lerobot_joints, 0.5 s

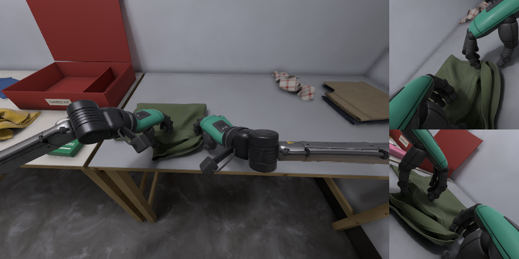R joints 106 52 -105 130 17 -48 81, 534 -25 29, 35 21 -91, 79 45 41, 37, tips 15 21 125, 21 72 125, 4 72 125, -13 73 122, -27 75 109. L joints 66 59 -54 127 48 -58 33, 536 102 35, 18 -12 -98, -83 52 -21, 45, tips 15 -17 124, 21 -77 125, 4 -76 125, -13 -77 122, -28 -79 110. Torso joints 113. Base. Head 0 27. Camera 227 0 381, 71 0 -71, 0 -100 0
{"right_j1.pos": 106.3, "right_j2.pos": 52.2, "right_j3.pos": -105.0, "right_j4.pos": 129.7, "right_j5.pos": 16.5, "right_j6.pos": -48.4, "right_j7.pos": 80.6, "right_grip.pos": 38, "right_thumb_x.pos": 15.1, "right_thumb_y.pos": 20.9, "right_thumb_z.pos": 124.5, "right_index_x.pos": 21.1, "right_index_y.pos": 72.4, "right_index_z.pos": 125.0, "right_middle_x.pos": 4.3, "right_middle_y.pos": 72.4, "right_middle_z.pos": 125.1, "right_ring_x.pos": -12.8, "right_ring_y.pos": 73.3, "right_ring_z.pos": 121.8, "right_little_x.pos": -27.4, "right_little_y.pos": 74.9, "right_little_z.pos": 108.9, "left_j1.pos": 66.1, "left_j2.pos": 58.7, "left_j3.pos": -53.8, "left_j4.pos": 127.4, "left_j5.pos": 48.0, "left_j6.pos": -57.9, "left_j7.pos": 33.2, "left_grip.pos": 46, "left_thumb_x.pos": 15.2, "left_thumb_y.pos": -17.1, "left_thumb_z.pos": 124.1, "left_index_x.pos": 21.3, "left_index_y.pos": -76.8, "left_index_z.pos": 124.9, "left_middle_x.pos": 4.2, "left_middle_y.pos": -76.3, "left_middle_z.pos": 125.0, "left_ring_x.pos": -12.6, "left_ring_y.pos": -76.6, "left_ring_z.pos": 121.7, "left_little_x.pos": -27.8, "left_little_y.pos": -78.7, "left_little_z.pos": 109.5, "t1.pos": 112.6, "forward.pos": 0.0, "left.pos": 0.0, "turn_left.pos": 0.0, "pan.pos": -0.1, "tilt.pos": 27.0}

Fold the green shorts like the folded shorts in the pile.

{"right_j1.pos": 118.8, "right_j2.pos": 44.8, "right_j3.pos": -105.5, "right_j4.pos": 120.1, "right_j5.pos": 53.7, "right_j6.pos": -49.7, "right_j7.pos": 60.6, "right_grip.pos": 46, "right_thumb_x.pos": 15.1, "right_thumb_y.pos": 16.9, "right_thumb_z.pos": 124.5, "right_index_x.pos": 21.1, "right_index_y.pos": 76.3, "right_index_z.pos": 125.0, "right_middle_x.pos": 4.3, "right_middle_y.pos": 76.3, "right_middle_z.pos": 125.0, "right_ring_x.pos": -12.8, "right_ring_y.pos": 77.1, "right_ring_z.pos": 121.8, "right_little_x.pos": -27.4, "right_little_y.pos": 78.8, "right_little_z.pos": 108.9, "left_j1.pos": 74.9, "left_j2.pos": 52.2, "left_j3.pos": -54.3, "left_j4.pos": 120.1, "left_j5.pos": 58.8, "left_j6.pos": -70.6, "left_j7.pos": 26.1, "left_grip.pos": 46, "left_thumb_x.pos": 15.0, "left_thumb_y.pos": -16.8, "left_thumb_z.pos": 124.2, "left_index_x.pos": 20.6, "left_index_y.pos": -77.5, "left_index_z.pos": 124.7, "left_middle_x.pos": 4.0, "left_middle_y.pos": -76.9, "left_middle_z.pos": 124.8, "left_ring_x.pos": -12.6, "left_ring_y.pos": -76.7, "left_ring_z.pos": 121.6, "left_little_x.pos": -27.8, "left_little_y.pos": -78.9, "left_little_z.pos": 109.5, "t1.pos": 112.7, "forward.pos": 0.0, "left.pos": 0.0, "turn_left.pos": 0.0, "pan.pos": -0.1, "tilt.pos": 27.0}
